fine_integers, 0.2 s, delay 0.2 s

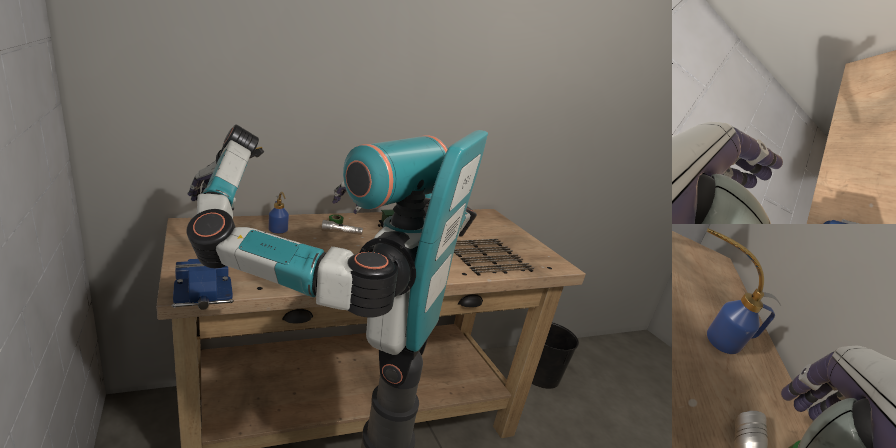R 490 -574 298, 15 0 -99, 99 -4 15, 80, tips 15 0 122, 21 95 121, 4 96 123, -12 96 120, -28 95 101. L 624 -20 448, 0 0 -100, -100 0 0, 93, tips 15 10 122, 21 -103 119, 4 -105 123, -13 -106 119, -28 -102 98. Camera -260 912 967, 42 -81 -41, -86 -50 8
48971,-57366,29780,21892,21040,1698,8018,1512,3,12207,2116,9479,12127,403,9563,12289,-1243,9560,11959,-2844,9482,10149,62441,-2042,44793,-22230,22197,-4,9310,1504,968,12204,2123,-10342,11905,400,-10495,12289,-1252,-10559,11938,-2835,-10153,9840

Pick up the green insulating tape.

53977,-62640,27306,22466,20130,137,8109,1512,-97,12207,2121,9482,12126,398,9546,12289,-1248,9562,11957,-2845,9486,10147,62435,-2028,44777,-22234,22202,13,9310,1504,968,12204,2123,-10342,11905,400,-10495,12289,-1252,-10559,11938,-2835,-10153,9840
